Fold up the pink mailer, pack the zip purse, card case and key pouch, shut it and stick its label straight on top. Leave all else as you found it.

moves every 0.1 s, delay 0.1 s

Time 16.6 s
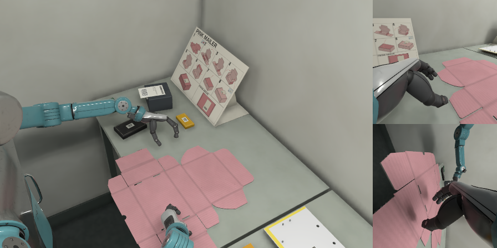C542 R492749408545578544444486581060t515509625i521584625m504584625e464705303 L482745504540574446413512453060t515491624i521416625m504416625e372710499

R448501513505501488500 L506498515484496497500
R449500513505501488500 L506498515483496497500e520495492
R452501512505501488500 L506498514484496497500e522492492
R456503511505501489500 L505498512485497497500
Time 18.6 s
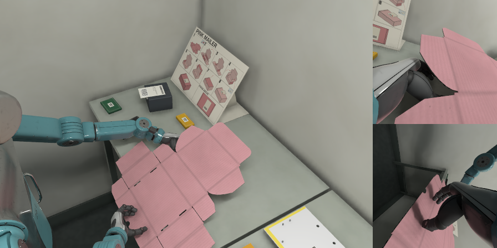C542 R457762420565557550443494582060t515509624i521584625m504584625e437730305 L504753483549546426417497444060t515491624i521416625m504416625e396712479

hold
hold
L499500500499500499500
L498501501498499497500
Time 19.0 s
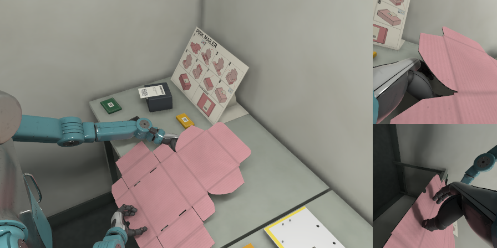C542 R457762420565557550443494582060t515509624i521584625m504584625e437730305 L504753483549546426418497443060t515491624i521416625m504416625e397712478

R500500500 L497502501498499495500
R500498500 L496502501498498493500
R501495500 L496502500498498492500
R501492500 L495503501498498493500
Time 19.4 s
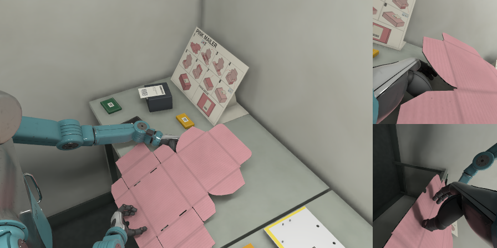C542 R457762420565557550443494582060t516509624i521584625m504584625e437730305 L503753484554540426419501442060t515491624i521416625m504416625e395714477

R501490500 L497502501498498495500
R502488501t499500500 L498501501498499496500
R504484502 L499500500
R509482503t498500500
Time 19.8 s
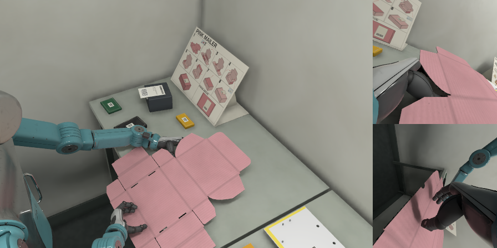C542 R458757420565557550443494582060t517509624i521584625m504584625e439729305 L501754484559533426420506440060t515491624i521416625m504416625e394717475

R523485509e518493509
R538491515
R548495518
R548499518
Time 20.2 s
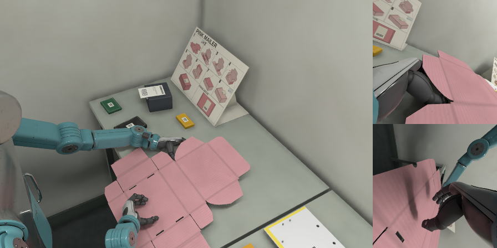C542 R470751424565557550443493582060t515509624i521584625m504584625e446726309 L501754484559532426420507440060t515491624i521416625m504416625e395716475

R537504513
R523511508
R511517504
R504520502
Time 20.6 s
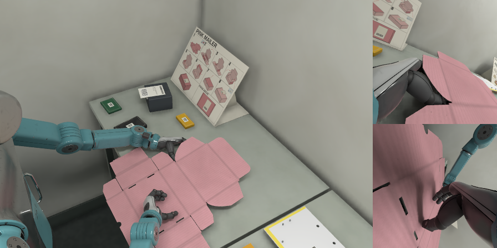C542 R484754429565557550443493582060t515509624i521584625m504584625e457720315 L501754484559532426420507440060t515491624i521416625m504416625e395716475

R501519500
R501518499t502500500
Rt504500500
Rt506500501 Lt504501500
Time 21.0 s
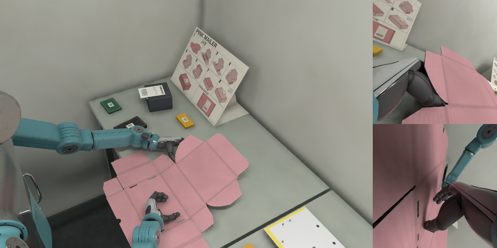C542 R484757430565556551443492582060t511509624i518584625m504584625e456721316 L501754484559532426420507440059t512490624i521416625m504416625e395716475

Rt507500501i504501501
Rt509501501i505501501 Lt505501500
L501500500
R501513499t510501500 L498497496t506501500
Rt511501500 L494494492500500500500
